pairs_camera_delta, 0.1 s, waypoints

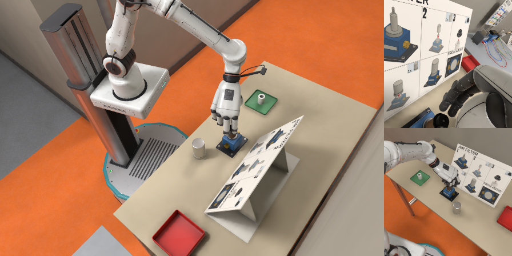R 165 -10 1201, 10 60 80, -26 79 -56, 29, tips 21 41 177, 33 90 178, 9 92 178, -14 58 87, -30 56 81. Base. Camera 1103, -9 -60 -80

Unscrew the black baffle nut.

position x=+1 y=+1 z=+1 rotation rx=+4.2 ry=+28.8 rz=+40.1 grip=+1 thumb thumb_x=+0 thumb_y=+1 thumb_z=+0 index index_x=+0 index_y=+1 index_z=+0 middle middle_x=+0 middle_y=+0 middle_z=+0 ring ring_x=+0 ring_y=+0 ring_z=+4 little little_x=+0 little_y=+0 little_z=+4 | base forward=+0 left=-1 turn_left=+0.0
